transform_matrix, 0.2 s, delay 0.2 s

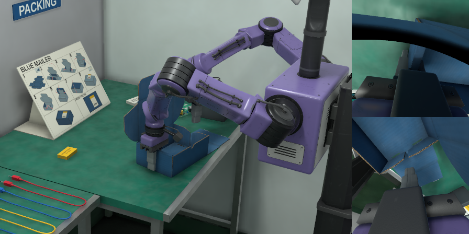R 461 -94 115, 1 0 -100, 88 -47 1, 0. L 499 144 20, 1 0 -100, -14 -99 0, 13. Base. Camera -329 1572 929, 43 -81 -40, -88 -48 4
right matrix: 0.471 0.882 0.007 0.461 0.882 -0.471 0.000 -0.094 0.003 0.006 -1.000 0.115; gripper: 0.000
left matrix: 0.990 -0.139 0.010 0.499 -0.139 -0.990 -0.004 0.144 0.011 0.003 -1.000 0.020; gripper: 0.013
base: 0.000 0.000 0.000

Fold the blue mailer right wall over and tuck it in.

right matrix: 0.750 0.662 -0.005 0.458 0.662 -0.750 -0.009 -0.134 -0.010 0.003 -1.000 0.098
left matrix: 0.990 -0.138 0.000 0.499 -0.138 -0.990 -0.008 0.143 0.001 0.008 -1.000 0.015; gripper: 0.010
base: 0.000 0.000 0.001
